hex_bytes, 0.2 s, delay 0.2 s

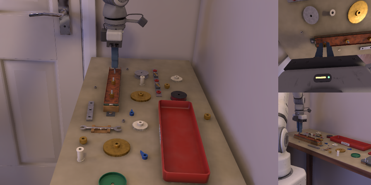R -63 381 930, 0 100 0, 1 0 -100, 12. Base. Camera 444, 2 47 89, 100 -5 0

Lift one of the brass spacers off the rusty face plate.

9197F3934800800800FFF800800800
